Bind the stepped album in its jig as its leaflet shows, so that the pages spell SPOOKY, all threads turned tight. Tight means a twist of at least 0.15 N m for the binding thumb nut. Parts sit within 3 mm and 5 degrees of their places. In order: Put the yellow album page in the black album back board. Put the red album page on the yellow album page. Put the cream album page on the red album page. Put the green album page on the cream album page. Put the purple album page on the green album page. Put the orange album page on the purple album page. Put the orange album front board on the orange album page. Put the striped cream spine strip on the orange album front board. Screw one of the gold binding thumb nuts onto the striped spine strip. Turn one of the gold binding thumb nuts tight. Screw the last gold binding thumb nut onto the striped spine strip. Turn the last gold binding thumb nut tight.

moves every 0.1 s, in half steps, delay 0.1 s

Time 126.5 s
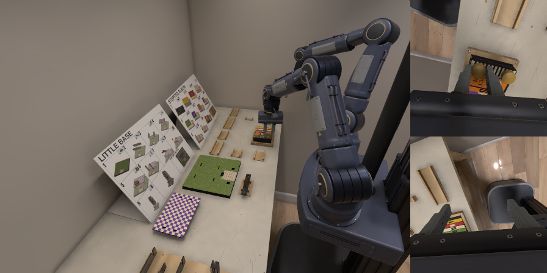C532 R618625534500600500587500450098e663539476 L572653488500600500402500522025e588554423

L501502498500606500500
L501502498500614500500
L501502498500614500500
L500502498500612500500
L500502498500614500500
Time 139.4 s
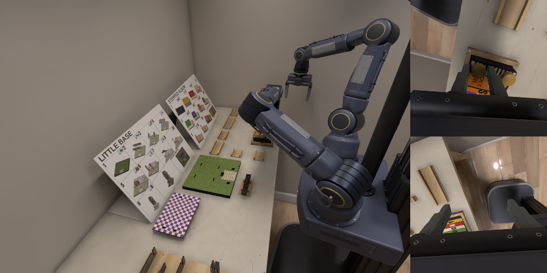C532 R618625534500600500587500450098e663540476 L572654489499600500400499506031e540580419

L501498496500402500500
L501498498500396500500
L501498498500392500500
L500498498502392500500
L500498498502394500500e516480498
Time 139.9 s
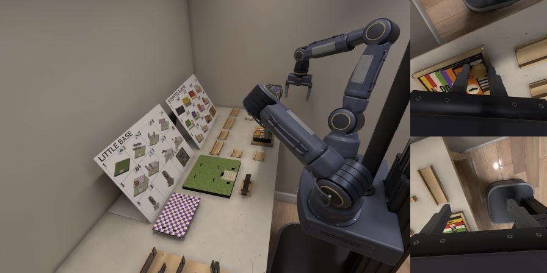C532 R618625534500600500587500450098e663539476 L572654488500600500436500423031e544575418

L501498498500394500500
L501498498500392500500
L501498498500394500500
L501498496500392500500
L500498498500392500500
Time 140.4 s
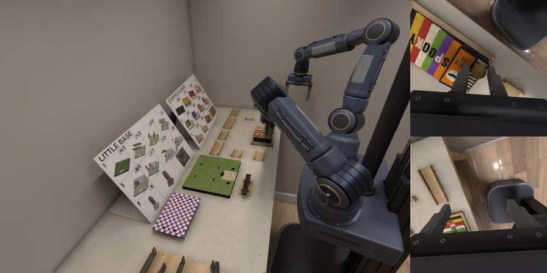C532 R618625534500600500587500450098e663539476 L572654488500600500530500404031e550568418

L500498498500394500500e521484501
L501498498500394500500
L501498498502392500500
L501498498502392500500
L500498498500394500500
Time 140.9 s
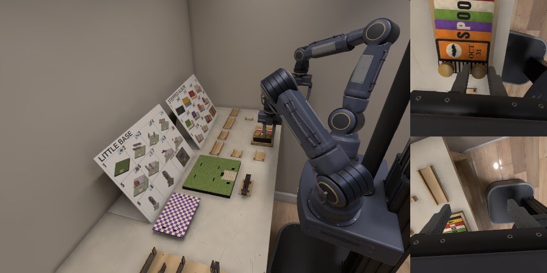C532 R618625534500600500587500450098e663539476 L572654488500600500596500473031e557563418

L500498498500394500500
L501498498500394500500
L501498496500392500500
L501498498500394500500
L501498498500392500500e530490505
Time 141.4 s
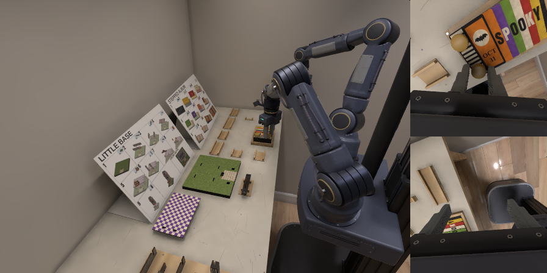C532 R618625534500600500587500450098e663539476 L572654488500600500575500566031e566558419

L500498498500392500500
L500498498500392500500
L501498498500392502500
L501498498500392502500
L501498498502394500500
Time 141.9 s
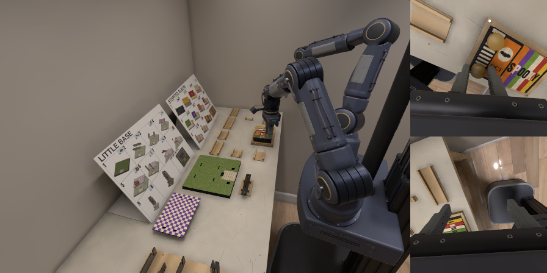C532 R618625534500600500587500450098e663539476 L572653488499600499485500599031e575555421

L500498498502392500500
L499498496500392500500
L501500498500392500500
L501500498500398500500e532502507
L501498498500410500500
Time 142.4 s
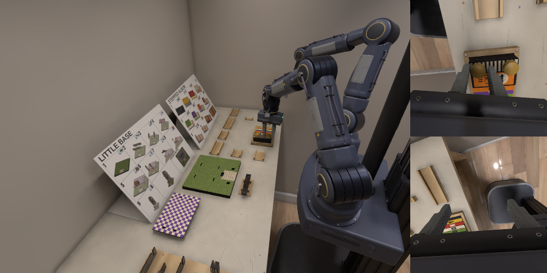C532 R618625534500600500587500450098e663539476 L572653488500600500408500540031e586554422

L500498498500430502500
L501498498500462502500
L501500498500486500500
hold
hold
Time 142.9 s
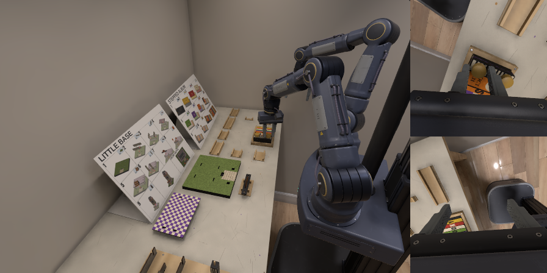C532 R618625534500600500587500450098e663539476 L572654488500600500400500498031e591555423

L501498498502502500485
hold
L499498496500500500500
hold
hold
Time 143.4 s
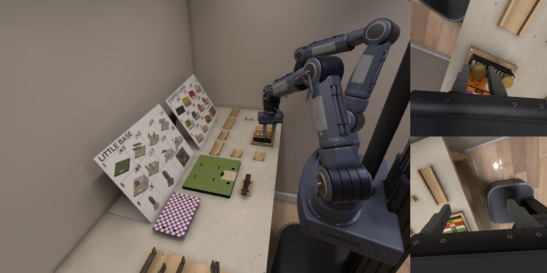C532 R618625534500600500587500450098e663539476 L572653488500600500400500499024e591555423

L500498498
L500498498500504502500
L500498498500526502500
L500498498500554500504
L500498498500580500500
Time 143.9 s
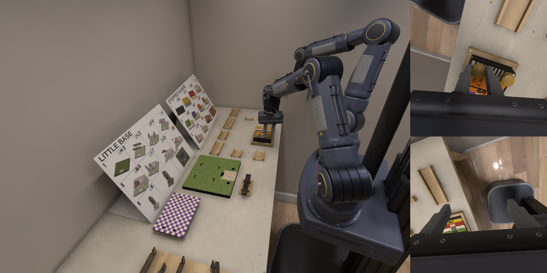C532 R618625534500600500587500450098e663539476 L572653488500600500401500512024e590555423

L501498498500598502500
L501498498500604502500
L500498498500606500500
L500498498500610500500
L500498498500608500500
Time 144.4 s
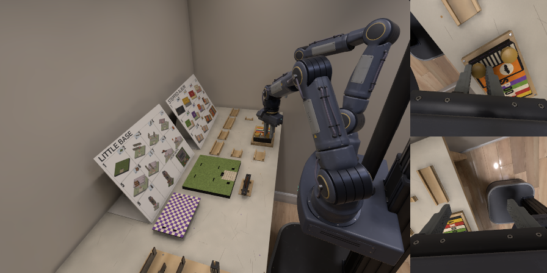C532 R618625534500600500587500450098e663539476 L572653488500600500450500587024e581555421

L500498498500606500500
L500500498500608500500
L499500496500606500500
L499500496500606500500
L499500496500606500500
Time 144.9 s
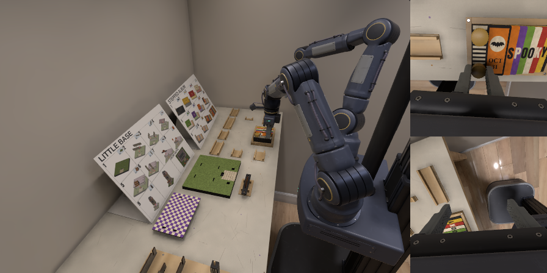C532 R618625534500600500587500450098e663539476 L572653488500600501546500589024e571556420

L499500496500608500500
L500500498500606502500
L500500498500606502500
L500500498500608500500
L500500498500608500500
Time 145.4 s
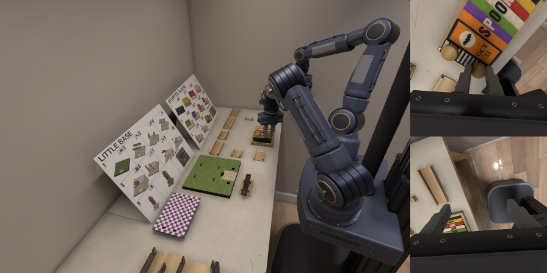C532 R618625534500600500587500450098e663539476 L572654488500600501600500509024e562559418

L500500498500608500500
L500500498500606502500
L500500498500608502500
L500500498500610502500e467526500
L500500498500608502500
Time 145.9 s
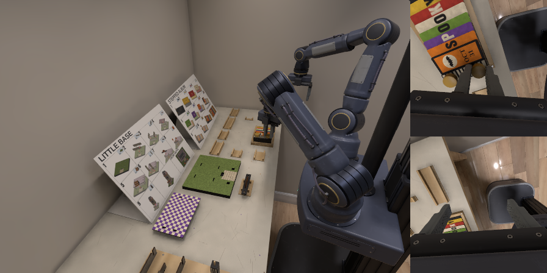C532 R618625534500600500587500450098e663539476 L572654488500600501561500421024e554564418

L500500498500606500500
L500500498500608500500
L500500498500606500500
L500500498500608500500
L500500498500610502500
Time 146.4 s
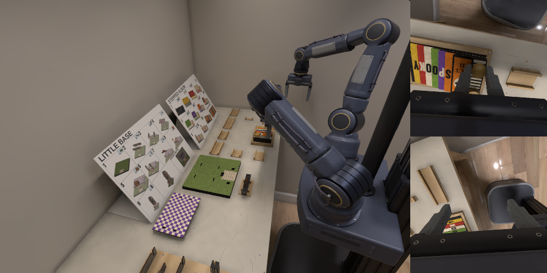C532 R618625534500600500587500450098e663539476 L572654488501600500466500406024e547571418

L500500498500606502500e478528503
L500500498500606500500
L500500498500608500500
L500500498500604502500
L500500498500590502500
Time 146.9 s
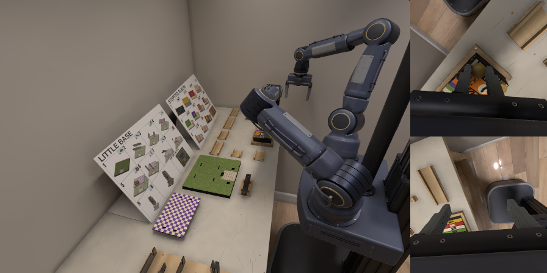C532 R618625534500600500587500450098e663539476 L572654488500600500403500477024e541578418

L500500498500568500500
L500500498500538500500
hold
L500500498500502500500
hold
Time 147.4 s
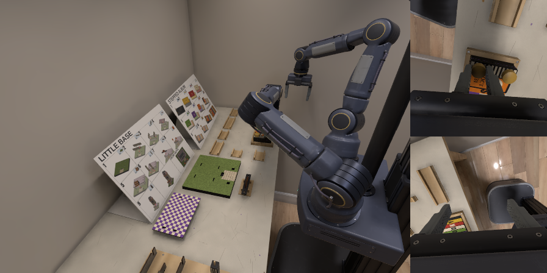C532 R618625534500600500587500450098e663539476 L572654488500600500402500519024e539580419

hold
L500500498500498502510
L500500498500498502507
hold
hold
hold
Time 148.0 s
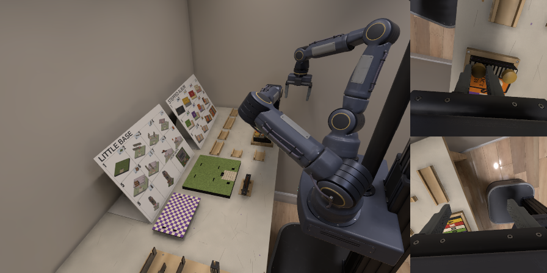C532 R618625534500600500587500450098e663539476 L572654488500600500402500520024e540580419

L501500498500500500500
L503498497500496500500
L503498495500472500500
L501498496500446500500e504494499
L501498498500420500500
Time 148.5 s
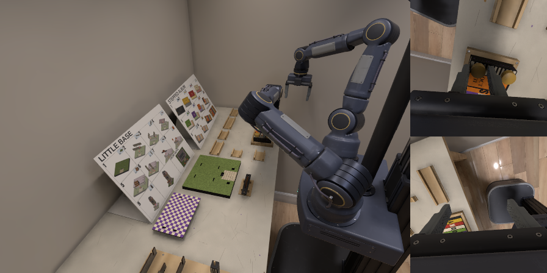C532 R618625534500600500587500450098e663539476 L572654488499600500401499511031e540580419

L501500498500402500500
L501498498502394500500
L501498498502392500500
L501498498500392500500e516480500
L500498498500392498500
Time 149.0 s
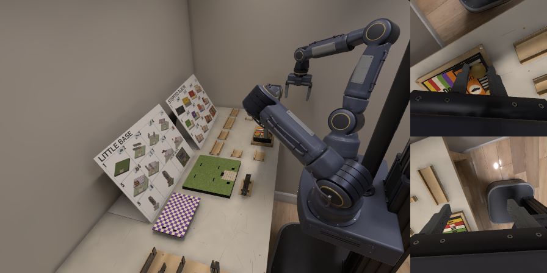C532 R618625534500600500587500450098e663539476 L572654488500600500428500431031e544574418

L500498498500394498500
L501498498500392500500
L501498498500392500500
L501498498500392500500
L500498498500390500500
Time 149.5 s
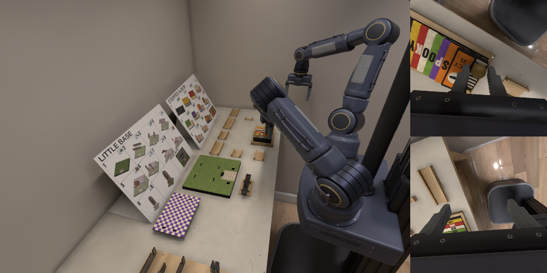C532 R618625534500600500587500450098e663539476 L572654488501600500519500402031e550568418

L501498498500394500500
L501498498500394500500e523484501
L501498498500396500500
L500498498500394500500
L500498498502392500500
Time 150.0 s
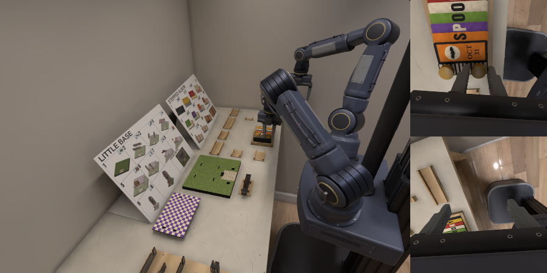C532 R618625534500600500587500450098e663539476 L572654488500600500593500464031e557563418

L501498498502392500500
L501498498500392500500
L501498498500392500500
L500498498500390500500
L499498496500394500500
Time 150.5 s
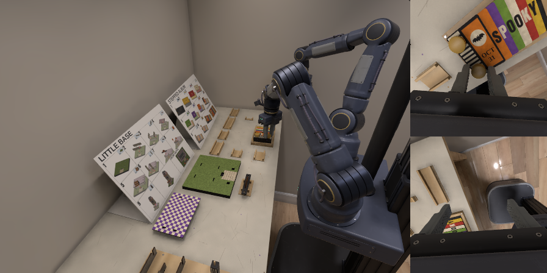C532 R618625534500600500587500450098e663539476 L572654489499600501580500560031e567558419

L500498498502394500500
L501498498502396500500
L501500498500394498500
L501500498500392498500e530496507
L501498496500392500500
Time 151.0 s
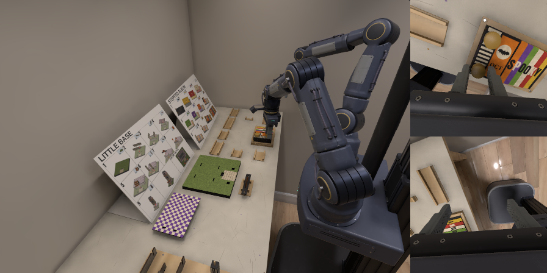C532 R618625534500600500587500450098e663539476 L572653489500600500493499600031e576555420

L501498496500392500500
L501498498500394500500
L500498498500394500500
L500498498500394500500
L501498498500410500500
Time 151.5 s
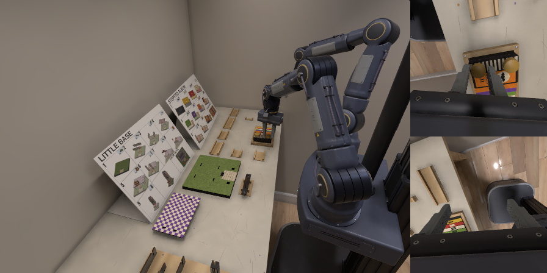C532 R618625534500600500587500450098e663539476 L572653488500600500412500547031e586554422

L501498498500430500500
L501498498500462502500
L500500498500488502500
hold
hold
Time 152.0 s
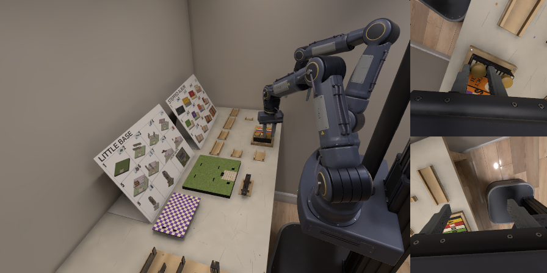C532 R618625534500600500587500450098e663539476 L572653488499600500400499497031e592555424

L501498498502500500483
hold
L501498498500500500500
hold
hold
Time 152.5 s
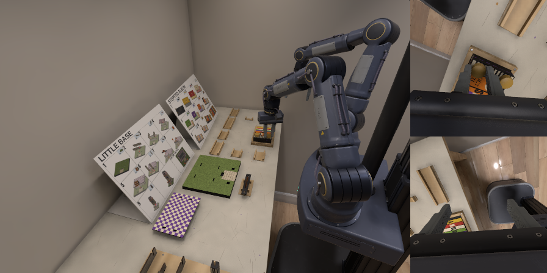C532 R618625534500600500587500450098e663539476 L572653488500600500400500497025e592555424

hold
L500498498500504500500
L500498498500528500500
L500498498500554500500
L500498498500578500500
L500498498500598500500
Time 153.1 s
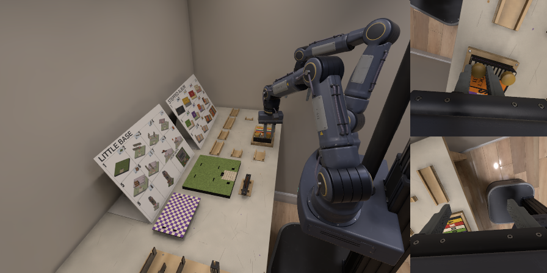C532 R618625534500600500587500450098e663539476 L572653488500600500402500517024e590555423

L500498498502606500500
L500498498502608500500
L500498498502606501500
L500498498500608502500
L500498498500608502500
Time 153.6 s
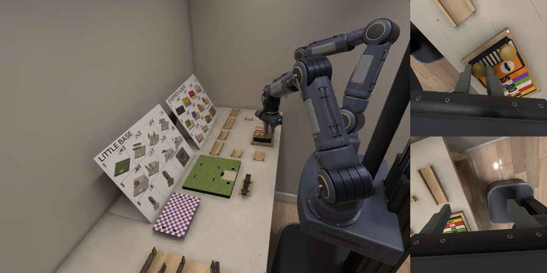C532 R618625534500600500587500450098e663539476 L572653488500600501457500590024e580555421

L500498498502608500500
L500498498502606500500
L500498498500606500500
L501498498500608500500
L501500498502606500500
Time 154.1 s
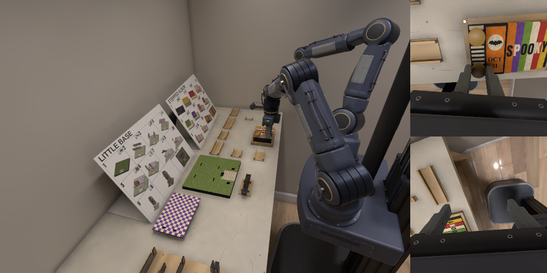C532 R618625534500600500587500450098e663539476 L572653488500600500554499584024e570556419

L501500498502608501500
L501498498500606500500
L500498498500606500500
L500498498500606500500
L500498498500608500500
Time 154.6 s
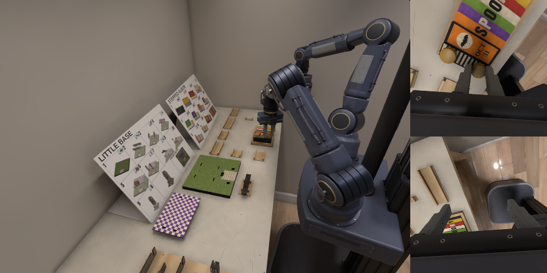C532 R618625534500600500587500450098e663539476 L572653488501600501600499501024e561560418

L500498498500608500500e465524498
L501498498502608501500
L501498498502608501500
L501498498500606502500
L500498498500606500500
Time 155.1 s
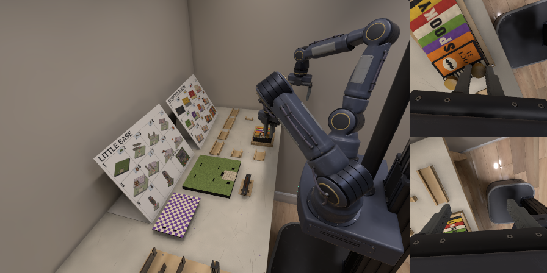C532 R618625534500600500587500450098e663539476 L572654488501600500554500416024e553566418

L500498498500608500500
L500498498502608500500
L501498498502606500500
L501498498500604502500e476526502
L501498498500606502500
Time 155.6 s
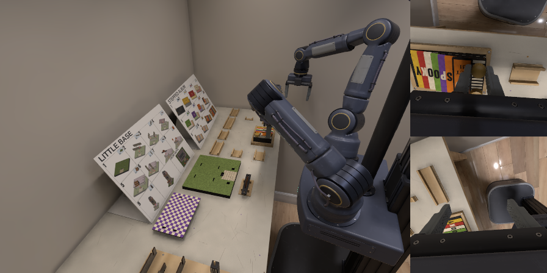C532 R618625534500600500587500450098e663539476 L572653488501600500458500409024e547571418

L501498498500610500500
L501498498500608500500
L501498498500606500500
L501498498500590500500
L500498498500572500500
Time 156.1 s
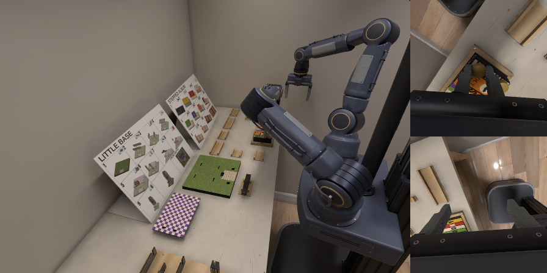C532 R618625534500600500587500450098e663539476 L572653488499600500401499485025e541578419

L500498498502540500500
L500498498502514500500
L499498496500504500500
hold
L501498496500500500510
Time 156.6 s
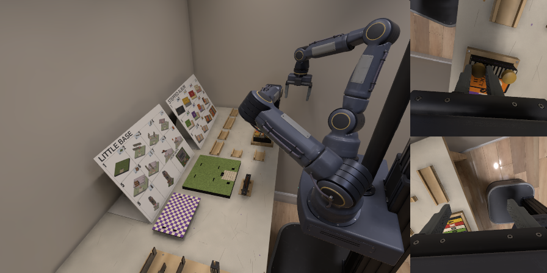C532 R618625534500600500587500450098e663539476 L572653489500600500402500518024e540580418

L501498496500500500507
L501498498
hold
L501500498500496500500
L500500498500474500500e500502502
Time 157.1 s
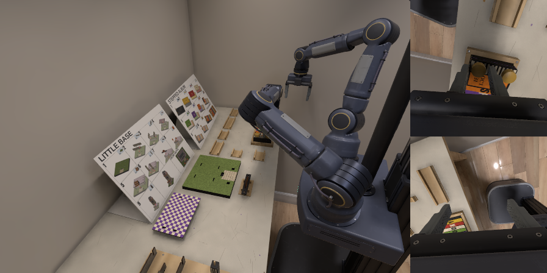C532 R618625534500600500587500450098e663539476 L572653488500600500402500518031e540579418

L500498498500448500500
L501498498500420500500
L501498498500402500500
L501498498500394500500
L501498498500394500500e516480500
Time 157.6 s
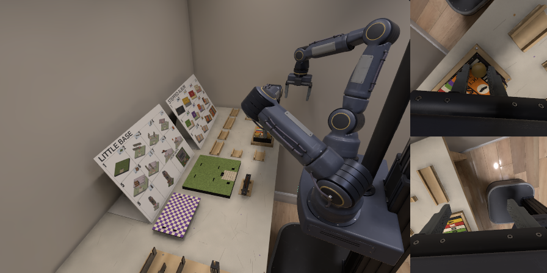C532 R618625534500600500587500450098e663539476 L572653488500600500411500454031e542576418

L501498498500396500500
L500498498500396500500
L501498496500410500500
L501498498500432500500
L501498498500462500500
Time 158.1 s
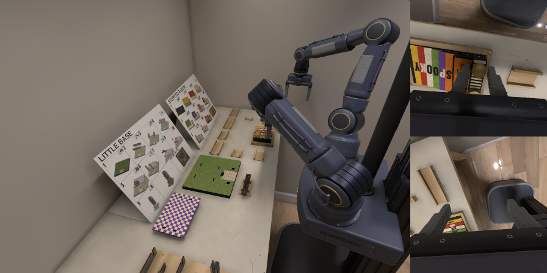C532 R618625534500600500587500450098e663539476 L572653488500600500480500402031e547570418

L501500498500486500500
hold
hold
L500498498500502500484
hold
hold
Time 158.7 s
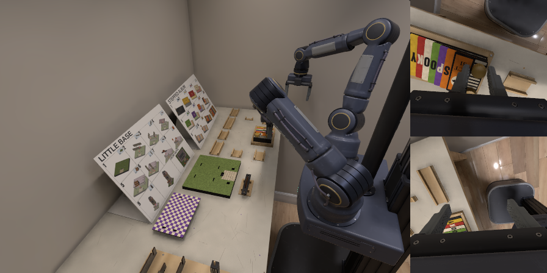C532 R618625534500600500587500450098e663539476 L573654488500600500491500400031e549569418

hold
hold
hold
L501498498502504500500
L501498498502524500500
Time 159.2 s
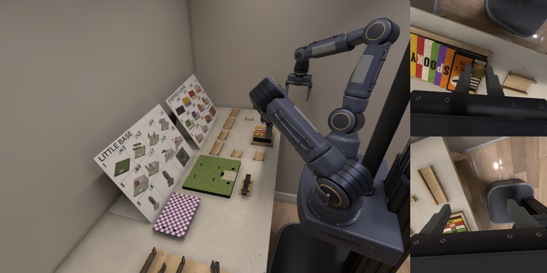C532 R618625534500600500587500450098e663539476 L572654488500600500491500400024e549569418

L501498498500548500500
L501498496500574500500
L501498496500592500500e477526499
L499498496500600500500
L499498496500598500500
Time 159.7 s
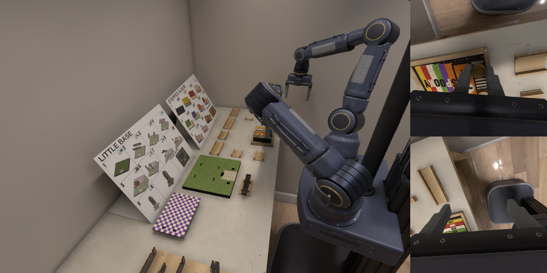C532 R618625534500600500587500450098e663539476 L573653488500600499437500423025e545573418

L499498496500584500500
L499500496502562501500
L500500498502538501500
hold
hold
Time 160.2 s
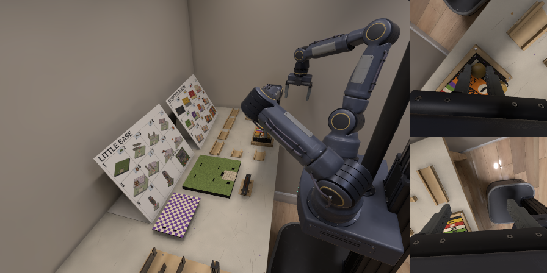C532 R618625534500600500587500450098e663539476 L572653488500600500405500469024e542577418

L499500496500522500500
L499500496500540500500
L499500496500530500500
hold
L499498496500502500500
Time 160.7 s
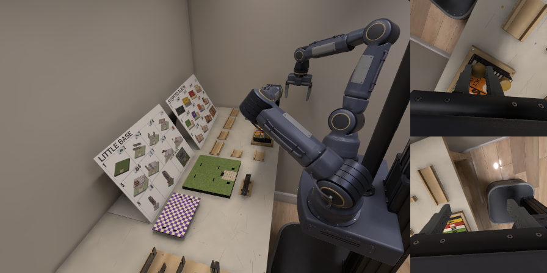C532 R618625534500600500587500450098e663539476 L572653488500600500401500488024e541578418

hold
hold
L500498498498500500512
hold
L500498498500500502500
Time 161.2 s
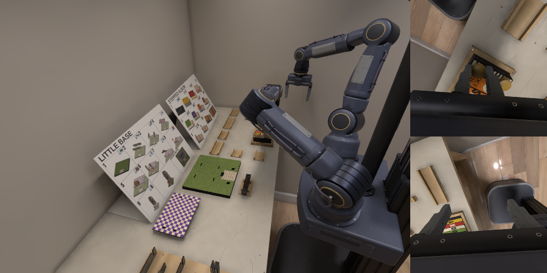C532 R618625534500600500587500450098e663539476 L572653488500600500401500489024e541578418

hold
L503496497
L503484497
L501466498
L500438498501500498500
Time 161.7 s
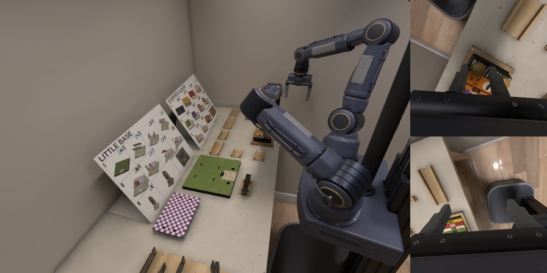C532 R618625534500600500587500450098e663539476 L572651488500600500401500489036e541577418

L501418498e507476486
L501412498e510476489
L501426498
L500446498
L500466498
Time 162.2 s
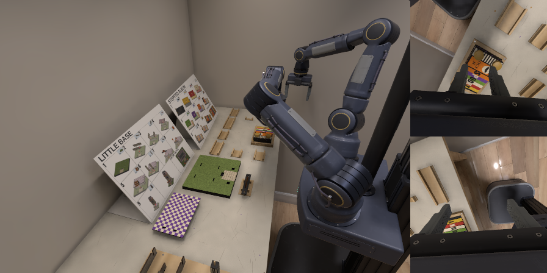C532 R618625534500600500587500450098e663539476 L572631488501600501401501489036e544571415

L501484496
hold
L501498498
hold
hold
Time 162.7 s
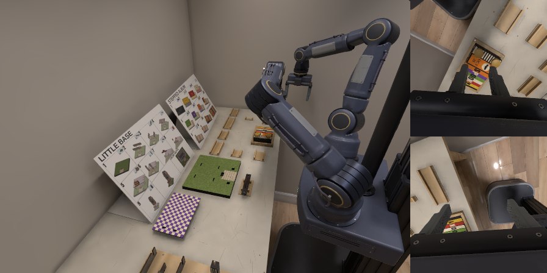C532 R618625534500600500587500450098e663539476 L572628488501600500401501489036e545569414

hold
hold
hold
hold
